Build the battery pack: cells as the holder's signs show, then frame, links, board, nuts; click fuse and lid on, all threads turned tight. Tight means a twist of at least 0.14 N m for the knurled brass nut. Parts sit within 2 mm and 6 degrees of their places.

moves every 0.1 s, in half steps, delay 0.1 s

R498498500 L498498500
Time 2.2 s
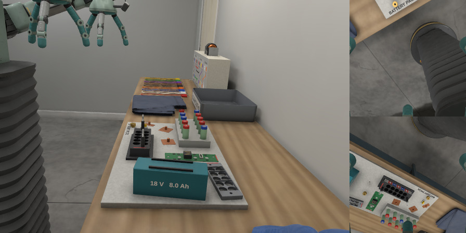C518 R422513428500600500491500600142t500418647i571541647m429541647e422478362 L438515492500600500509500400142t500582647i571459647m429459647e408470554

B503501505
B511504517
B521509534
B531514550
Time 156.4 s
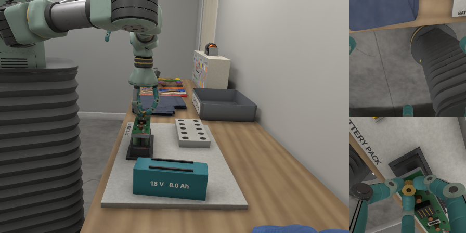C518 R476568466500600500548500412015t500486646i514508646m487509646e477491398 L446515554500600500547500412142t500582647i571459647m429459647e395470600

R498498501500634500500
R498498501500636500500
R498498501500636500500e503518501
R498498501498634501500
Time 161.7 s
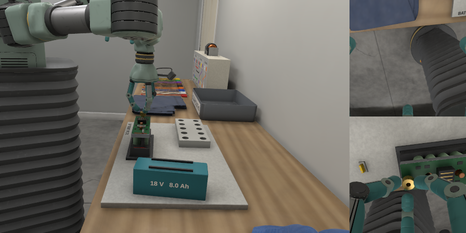C518 R476565466499600500449499414022t500481646i516509646m484509646e477495397 L446515554500600500547500412142t500582647i571459647m429459647e395469600

R497498499500456500500
R498498501500450500500
R496496502500424500500
R496496502500400500500e502480508
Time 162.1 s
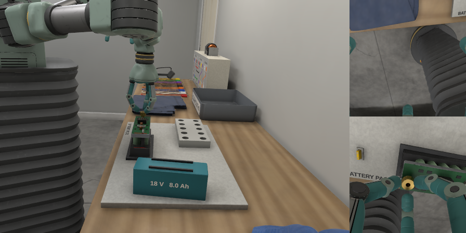C518 R476565466499600500476499403022t500481646i516509646m484509646e477494397 L446515554500600500547500412142t500582647i571459647m429459647e395469600

R496496500500404500500
R496498500500428500500
R497498499502448499500
R497498499502456499500
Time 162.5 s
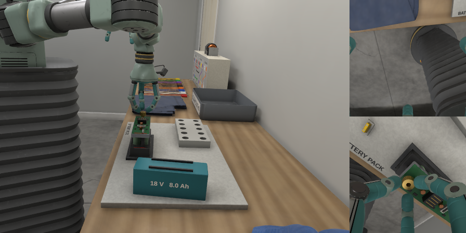C518 R476565466500600499531499405022t500481646i516509646m484509646e477491398 L446515554500600500547500412142t500582647i571459647m429459647e395469600

R498496501500456500500
R498496501500450500500
R498496501500424500500
R497498499500400500500
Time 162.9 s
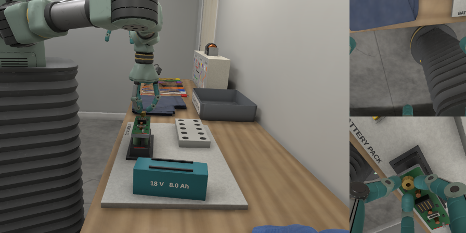C518 R476565466500600500558500418022t500481646i516509646m484509646e477490398 L446515554500600500547500412142t500582647i571459647m429459647e395469600

R496498500500406500500e500482509
R496498500500428500500
R496496502500448500500
R498496501500454500500
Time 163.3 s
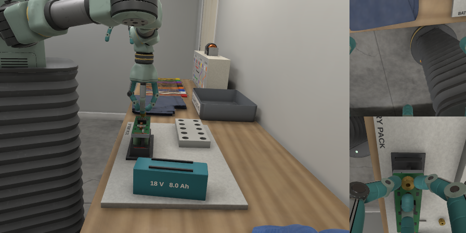C518 R476565466500600500592500460022t500481646i516509646m484509646e476488398 L446515554500600500547500412142t500582647i571459647m429459647e395470600

R498498501500456500500
R497498499500450500500
R497498499500424500500
R497496499502394499500
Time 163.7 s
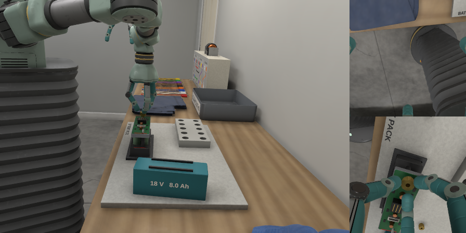C518 R476565466500600500599500489022t500481646i516509646m484509646e476486398 L446515554500600500547500412142t500582647i571459647m429459647e395470600

R497496499502374499500
R496498500500374500500e500478509
R496502502499412498500
R498506501t500504500i497499500m503498500
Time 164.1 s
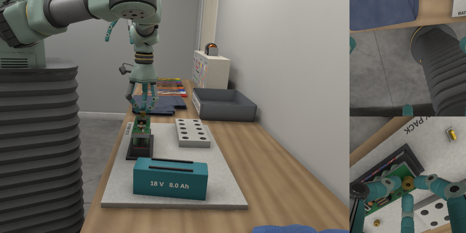C518 R476565465500600500582500557022t500481646i516509646m484509646e476484399 L446515554500600500547500412142t500582647i571459647m429459647e395470600

R498506501m504498500
R497504499500498500500t500504500i497498500m504498500
Rt500504500i497498500m504498500
Rt500499500i497498500m500501500
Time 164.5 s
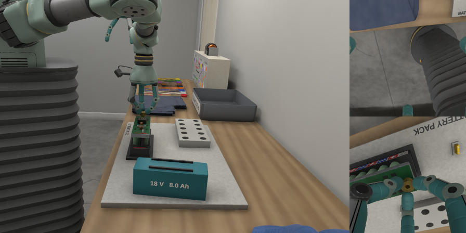C518 R476567466501600500570499571015t500485646i514508646m486508647e476483399 L446515554500600500547500412142t500582647i571459647m429459647e395469600

Rt500503499i497498499m504498498
Rt500505497i494496496m507495496
Rt500506497m508495496
R498498501t500505498i494497497
Ri496498498
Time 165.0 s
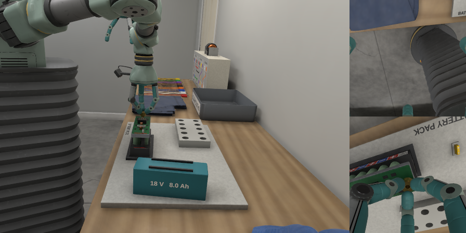C518 R476566466501600500570499571010t500487645i511506645m488506646e476483399 L446515554500600500547500412142t500582647i571459647m429459647e395469600

Ri496498498
R496500500t500503499i495498498m506497497
Ri494497497m507496496
R496498500i495497497m506497497
R496492500t500498500i499500499m502499499
R495492498t500493502i504503501m496502501
R495496498t500491502i506504502m494504501
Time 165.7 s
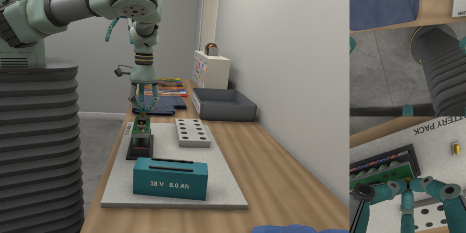C518 R476566466500600500570500571007t500489644i510506645m489506645e476483399 L446515554500600500547500412142t500582647i571459647m429459647e395469600

R497502499500500500500t500501502i503502502m498501501
R498504501t500504501i502501501m499501501
Rm499501500
Rt500502499i498499499m502499499
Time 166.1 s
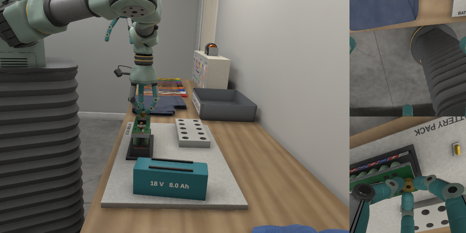C518 R476566465500600500570500571015t500487647i515509646m486508646e476483399 L446514554500600500547500412142t500582647i571459647m429459647e395469600

Rt500506497i493496497m507496497
hold
hold
R498500501
R498502501500522500500i495497498m505497498
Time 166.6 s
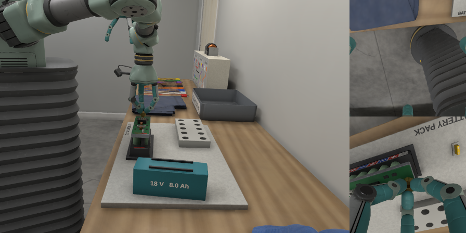C518 R476566465500600500570500571007t500490645i511506645m489506645e476483399 L446515554500600500547500412142t500582647i571459647m429459647e395469600

R496502502500566500500t500504498i494497497m506497497
R496502500500608500500t500504498i493497496m507496496
R496502500500630500500t500505498i492496496m508496496
R496502500500636500500t500506497i491495495m509495495
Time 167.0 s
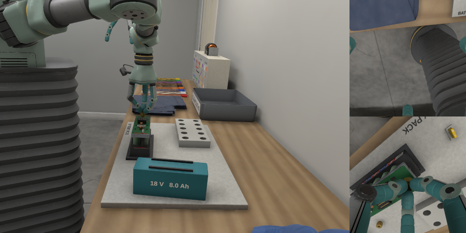C518 R476566466500600500594500535006t500491645i511506645m489506645e476485399 L446515554500600500547500412142t500582647i571459647m429459647e395469600

R496502502500636500500t500507497i490495494m510494494
R498502501500636500500t500507496i489494493m511493493e504520500
R498502501500636500500t500508496i488493493m512493493
R497502499500638500500t500509495i487493492m513492492
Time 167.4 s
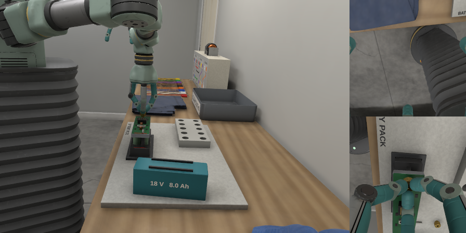C518 R476566466500600500588500453006t500492645i511506645m489506645e477489398 L446514554500600500547500412142t500582647i571459647m429459647e395469600

R497502499500638500500i486492491m514492491
R497502499500638500500t500511494i484492490m515491490
R497502499500636500500
R497502499500636500500e503522501
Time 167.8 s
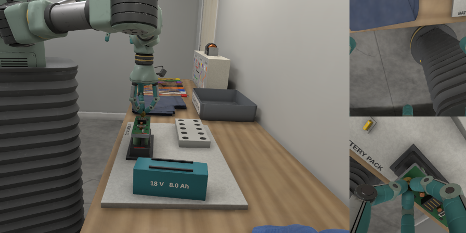C518 R476566466500600500522500403006t500492645i511505645m489506645e477493397 L446515554500600500547500412142t500582647i571459647m429459647e395469600

R497502499500636500500
R497502499500638500500
R497502499500638500500
R497502499500638500500e502524499
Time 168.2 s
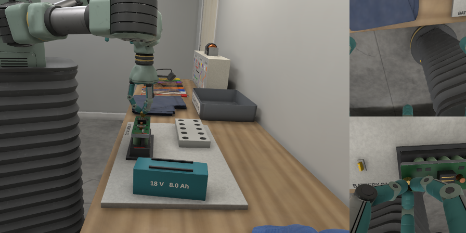C518 R476566466500600500441500419006t500492645i511505645m489506645e477496396 L446515554500600500547500412142t500582647i571459647m429459647e395469600

R496502500500636500500
R496502500500636500500
R496502500500636500500
R496502500501638502500e501522502
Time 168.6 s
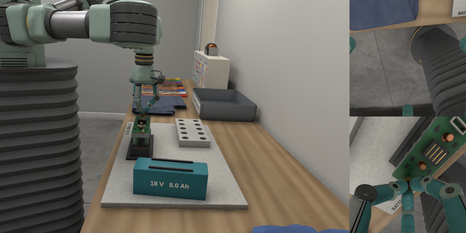C518 R476566466501600500400501491006t500492645i511505645m489506645e477500396 L446515554500600500547500412142t500582647i571459647m429459647e395469600

R496502500501638502500
R496502500501636502500
R496502500498636501500
R496502500498636501500
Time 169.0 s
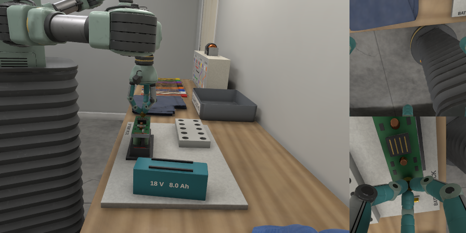C518 R476566465500600500427500569006t500492645i511505645m489506645e477504395 L446514554500600500547500412142t500582647i571459647m429459647e395469600

R496502500500638500500
R496502500500616500500
R496502500500570500500
R496502500500528500500
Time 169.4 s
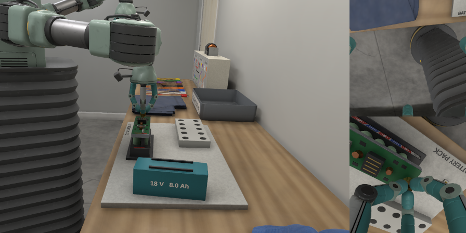C518 R476566465500600500497500600006t500492645i511505645m489506645e477509395 L446515554500600500547500412142t500582647i571459647m429459647e395469600

hold
hold
R496496500m516491490
R496490502501494502500t500507496i488494493m512493493
R498488501501454502500t500498499i497499498m503498498e502480499
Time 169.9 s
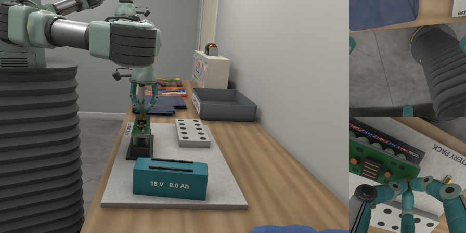C518 R476566465500600500503500600006t500492645i511506645m489506645e477510395 L446515554500600500547500412142t500582647i571459647m429459647e395469600

R498488501500408500500t500491501i504503501m495503501
R497490499501376497500t500489502i506504502m494504501
R496496500500368500500t500492502
R496498502500366500500m497502501
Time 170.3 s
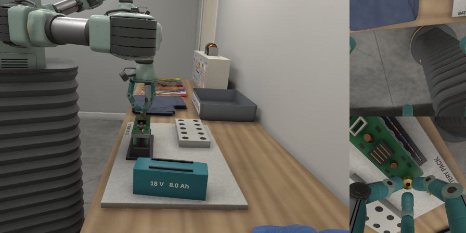C518 R476565465500600500449500586018t500483646i514508646m485508646e477506395 L446514554500600500547500412142t500582647i571459647m429459647e395470600

R499498503500366500500
R498498501500366500500
R498498501500366500500e502474504
R496496502500366500500
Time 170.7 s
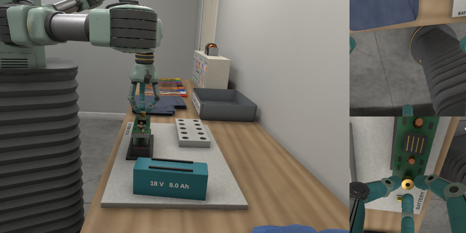C518 R476565465499600500402499519022t500481646i516509647m484509646e477503395 L446515554500600500547500412142t500582647i571459647m429459647e395470600

R496496502500364500500
R496498502500364500500
R497498499502366499500
R496496500502366499500
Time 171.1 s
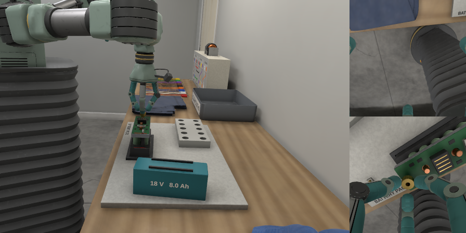C518 R476565466499600500421499439022t500481646i516509647m484509646e477498396 L446515554500600500547500412142t500582647i571459647m429459647e395469600

R496496500500366500500e501476506
R496496502500366500500
R498498501500366500500
R498498501502366499500
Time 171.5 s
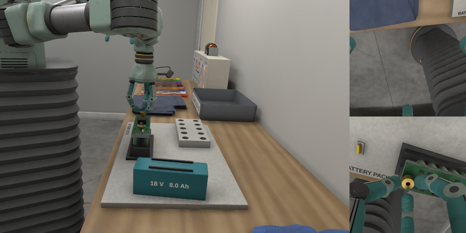C518 R476565466499600500493500400022t500481646i516509647m484509646e477494397 L446515554500600500547500412142t500582647i571459647m429459647e395470600

R496498500500364500500
R496496500500364500500e501476511
R496496500500366500500
R498496501502366499500
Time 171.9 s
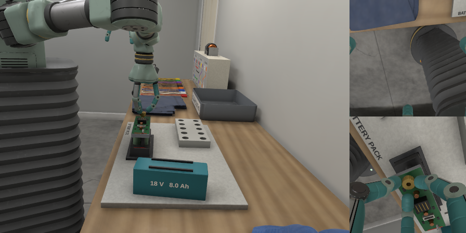C518 R476565466500600500571500429022t500481646i516509647m484509646e477491397 L446514554500600500547500412142t500582647i571459647m429459647e395469600

R497498499500366500500
R497498499500366500500
R497498499500366500500e499474512
R498496501500366500500
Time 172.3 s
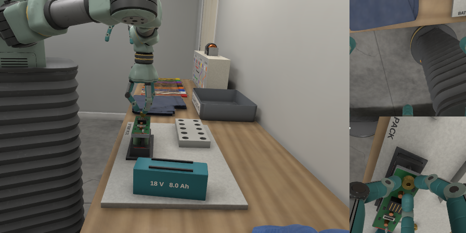C518 R476565466500600500600500506022t500481646i516509647m484509646e476487398 L446515554500600500547500412142t500582647i571459647m429459647e395469600

R498498501500372500500
R496502500500412500500
R497508499t500504500i496498500m503498500
Ri495497500m504498500
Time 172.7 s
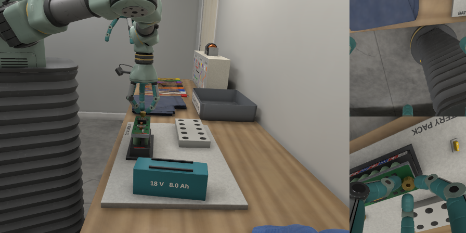C518 R476566465500600500573500568022t500481646i516509647m484509646e476483399 L446515554500600500547500412142t500582647i571459647m429459647e395470600

R498504501500498500500t500505500m504498500
Rt500505500m504498500
Ri499500499m501500500
Rt500504498i492495496m507496496
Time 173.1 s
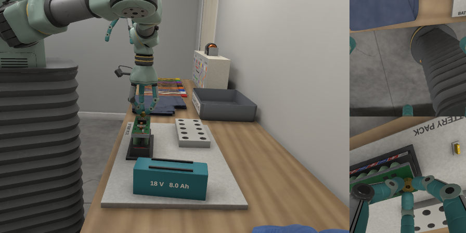C518 R476567466500600500572500570014t500487647i513508647m486508647e476484399 L446515554500600500547500412142t500582647i571459647m429459647e395469600

Rt500504497i491495495m508496495
Rt500505497i491494496m509495496
R497500499500510500500i493496497m507496497
R496502497500550500500t500504499i493496497m507496497
R495504498500596500500i492496496m508496496
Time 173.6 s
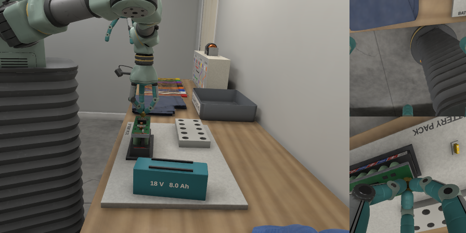C518 R476566466500600500572500569006t500490645i510505646m489506646e476484399 L446515554500600500547500412142t500582647i571459647m429459647e395470600

R495504498500630500500t500504498i490495495m509495495
R496504500498640501500t500505498i489495495m510494495
R496504500498642501500t500506497i488494493m511494494
R496504500498644501500i487493493m512493493
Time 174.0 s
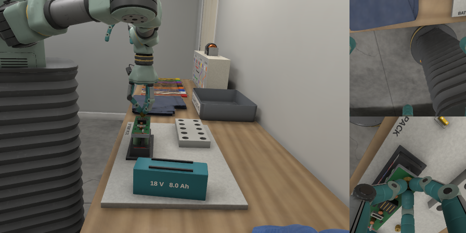C518 R476566466500600500600500508006t500491645i510505646m489506646e476487398 L446515554500600500547500412142t500582647i571459647m429459647e395470600

R496504500500644500500t500507496i486493492m513492492e504522498
R496504500500644500500t500508496i485492491m514492492
R496504500500642500500t500509495i484491490m515491491
R496504500500642500500t500510495i483491490m516491490
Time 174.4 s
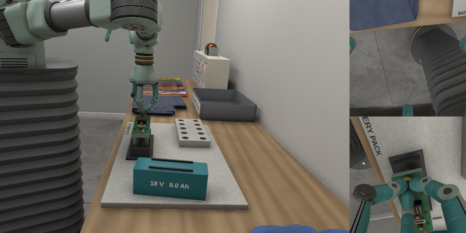C518 R476566466500600500569500428006t500491645i510505646m489506646e477491398 L446515554500600500547500412142t500582647i571459647m429459647e395470600

R496504500500642500500t500510494i482490488m517490489
R496504500500642500500
R496504502500644500500
R496504502500644500500e504522503
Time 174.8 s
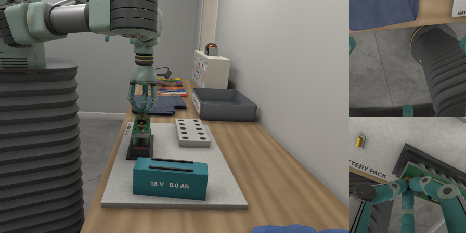C518 R476566466500600500488500401006t500491645i510505646m490506646e477495397 L446515554500600500547500412142t500582647i571459647m429459647e395470600

R496504502500642500500
R498504501500642500500
R498504501501642502500
R498504501500644500500
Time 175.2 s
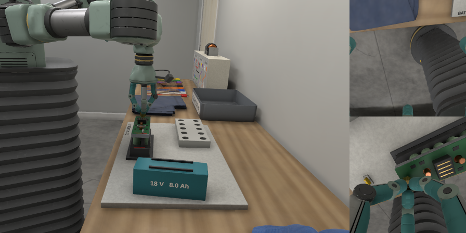C518 R476566466500600500415500447006t500490645i511504646m490506646e477499396 L446514554500600500547500412142t500582647i571459647m429459647e395469600

R498504501500644500500
R498504501500642500500e501524497
R497504499502642499500
R497504499500642500500
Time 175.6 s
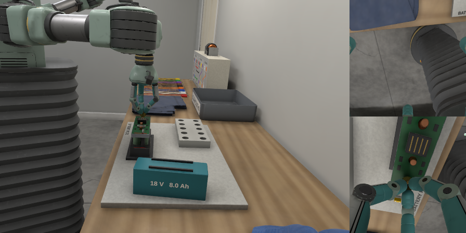C518 R476566466500600500405500532006t500490645i511504646m490506646e477504396 L446515554500600500547500412142t500582647i571459647m429459647e395470600

R497504499500644500500
R497504499500644500500
R497504499500644500500
R496504497500634500500e499526503
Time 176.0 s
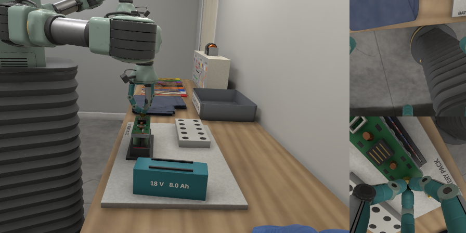C518 R476566466500600500465500594006t500490645i510504646m490506646e477508395 L446515554500600500547500412142t500582647i571459647m429459647e395470600

R496504497500594500500
hold
hold
hold
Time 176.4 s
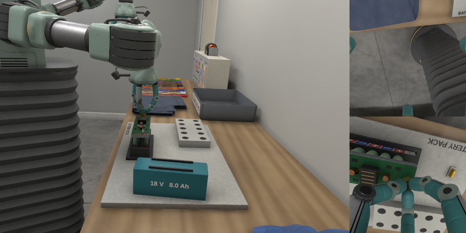C518 R476566466500600500526499596006t500490645i510504646m490506646e477511395 L446515554500600500547500412142t500582647i571459647m429459647e395469600

R496496497t500511494
R496490497498494501500t500507496i487494492m512493492
R497490499498452501500t500498500i498500498m502499498
R497490499500406500500t500492502i505505501m495503501
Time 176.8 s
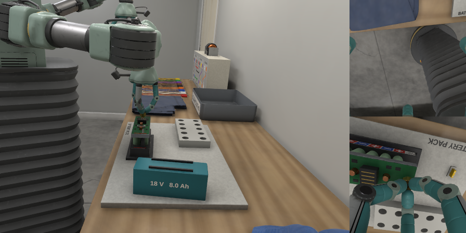C518 R476566466500600500524500597006t500490645i510504646m490506646e477511395 L446515554500600500547500412142t500582647i571459647m429459647e395469600

R497492499500372500500t500490502i507505501m493504501
R496494500500362500500t500493502m493504502
R498496501500360500500
R499498503500360500500e502472504 Le502502499
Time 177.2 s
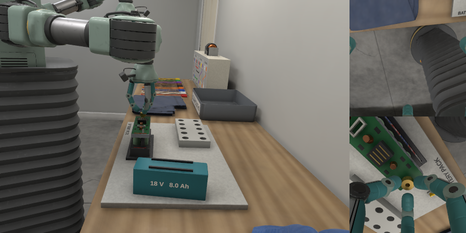C518 R476565465500600500449500586021t500481647i516509647m484509647e477507395 L446514554500600500547500412142t500582647i571459647m429459647e395469600

R499498503500360500500
R496498502500360500500
R496496502502360499500
R496496500502360499500
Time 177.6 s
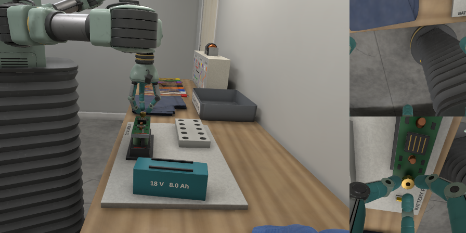C518 R476566466499600500401500516023t500481647i517510647m483509647e477503396 L446515554500600500547500412142t500582647i571459647m429459647e395469600

R497498499500360500500
R498498501500360500500e502472508
R498498501500360500500
R496496502500360500500
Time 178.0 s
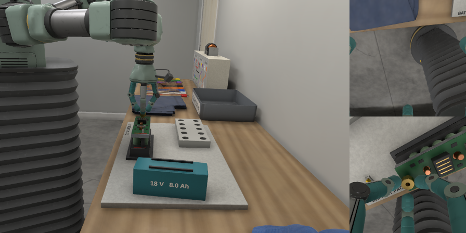C518 R476566466500600500425500434023t500481647i517510647m483509647e477499396 L446515554500600500547500412142t500582647i571459647m429459647e395469600

R496496500500360500500
R496496500500360500500
R496498500502360499500
R496498502502360499500
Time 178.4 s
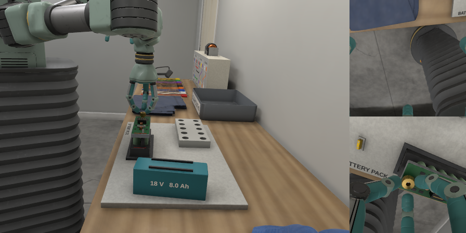C518 R476565466500600500504500400023t500481647i517510647m483509647e477494397 L446515554500600500547500412142t500582647i571459647m429459647e395469600

R496498502500360500500e502478508
R497496499500360500500
R497496499500360500500
R497498499500360500500
